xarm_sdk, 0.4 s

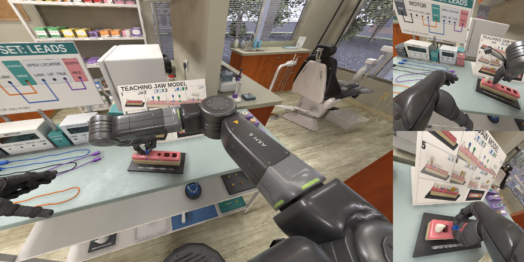R 498 39 82, 0 1 -100, 66 -75 -1, 8, tips 14 34 124, 23 57 125, 6 57 124, -10 42 56, -22 41 51. L 355 268 172, 18 -68 -71, -97 -26 0, 96, tips 15 12 123, 21 -106 124, 4 -106 125, -13 -107 122, -28 -104 102. Base. Head -21 39. Camera 89 -25 513, 70 -27 -66, -35 -94 2
right.set_servo_cartesian([498.4, 39.4, 82.2, -179.7, -0.5, 41.0])
right.set_gripper_position(70)
right.move_thumb(14.5, 34.1, 123.8)
right.move_index(23.4, 56.7, 124.5)
right.move_middle(6.2, 57.4, 123.7)
right.move_ring(-9.7, 42.4, 56.1)
right.move_little(-21.6, 41.4, 50.8)
left.set_servo_cartesian([355.5, 267.8, 172.1, -180.0, -45.1, -75.0])
left.set_gripper_position(850)
left.move_thumb(15.0, 12.0, 123.1)
left.move_index(21.1, -105.7, 124.2)
left.move_middle(4.0, -106.2, 125.3)
left.move_ring(-12.6, -106.9, 121.6)
left.move_little(-28.2, -104.4, 102.2)
base.move(0.0, 0.0, 0.0)
head.move(-20.6, 39.4)

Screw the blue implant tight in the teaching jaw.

right.set_servo_cartesian([499.1, 37.3, 81.8, -180.2, -0.1, -0.9])
right.set_gripper_position(0)
right.move_thumb(14.9, 38.9, 122.8)
right.move_index(23.2, 55.3, 124.4)
right.move_middle(6.2, 56.4, 123.8)
right.move_ring(-9.8, 42.6, 56.0)
right.move_little(-21.3, 41.4, 50.7)
left.set_servo_cartesian([355.8, 267.7, 172.1, -179.9, -45.0, -75.0])
base.move(-0.1, -0.1, 0.0)
